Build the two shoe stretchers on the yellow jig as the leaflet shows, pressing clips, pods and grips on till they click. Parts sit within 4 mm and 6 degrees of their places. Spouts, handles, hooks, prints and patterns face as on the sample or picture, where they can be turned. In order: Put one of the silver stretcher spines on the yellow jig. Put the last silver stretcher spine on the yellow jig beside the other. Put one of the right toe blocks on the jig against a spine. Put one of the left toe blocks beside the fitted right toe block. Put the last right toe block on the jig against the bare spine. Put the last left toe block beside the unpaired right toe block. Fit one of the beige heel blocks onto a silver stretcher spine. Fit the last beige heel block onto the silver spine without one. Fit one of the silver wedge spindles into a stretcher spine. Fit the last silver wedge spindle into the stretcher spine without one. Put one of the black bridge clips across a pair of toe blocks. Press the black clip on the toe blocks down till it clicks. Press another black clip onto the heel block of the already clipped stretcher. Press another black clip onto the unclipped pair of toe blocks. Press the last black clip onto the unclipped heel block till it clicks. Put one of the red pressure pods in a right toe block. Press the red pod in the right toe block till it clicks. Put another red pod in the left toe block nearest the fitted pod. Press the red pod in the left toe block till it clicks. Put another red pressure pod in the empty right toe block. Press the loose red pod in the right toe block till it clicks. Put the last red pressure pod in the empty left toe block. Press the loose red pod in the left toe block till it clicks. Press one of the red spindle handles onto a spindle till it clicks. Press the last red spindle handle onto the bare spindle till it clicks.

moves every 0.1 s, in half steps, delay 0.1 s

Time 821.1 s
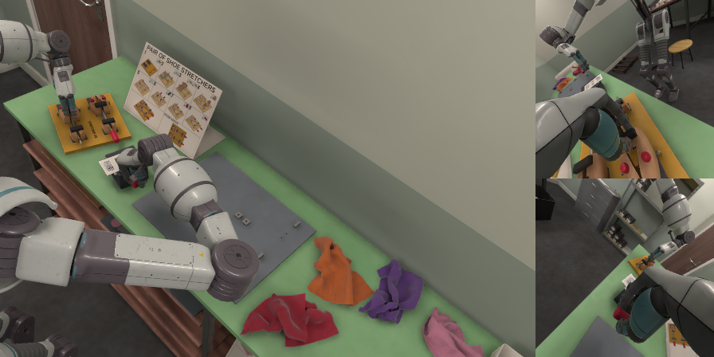C548 R422793503507599509416501555016t521535653i533572655m508571655e505739390 L341806596500600501453499588011t521459653i534427655m509427653e263715545

R412504559500460500500e468528619
R413502561501460502500e461524618
R415504560500460500500
R417502563500462500500
R417502563500462500500
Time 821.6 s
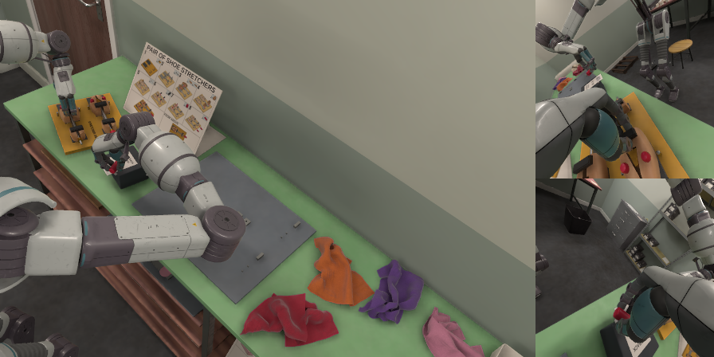C548 R399793517504599511402501522016t521535653i533572655m508571655e497746420 L341806596500600501453499588011t521459653i534427655m509427653e263715545

R418502565500460500500
R420502568500460500500e429504612
R424502573500460500500i498484495m500484492e424498610
R428504575502460499500e418498604
R432512577502460499500e410502600
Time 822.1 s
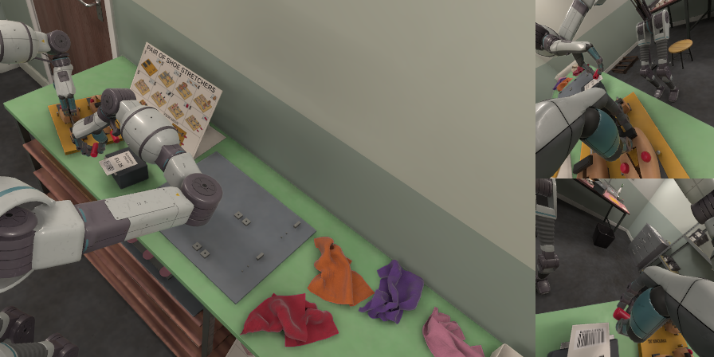C548 R379793534499599511401501487016t521535653i534572655m509571655e480748449 L341806596500600501453499588011t521459653i534427655m509427653e263715545

R438524576502462499500e408502592
R448544566500462500500e410508576
R463562547500464500500e423518555
R480570526502468499500e445522533
R494566510502476499500e467522515
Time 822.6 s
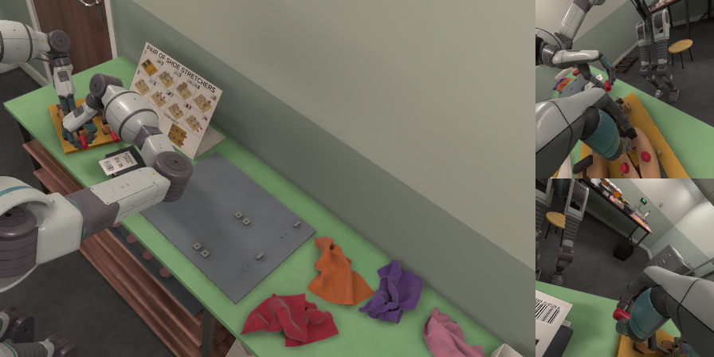C548 R365803549495599510411500454016t520535653i534571655m510571655e457750470 L341806596500600501453499588011t521459653i534427655m509427653e263715545

R501550502
R503534501500496500500
R501518502
hold
hold
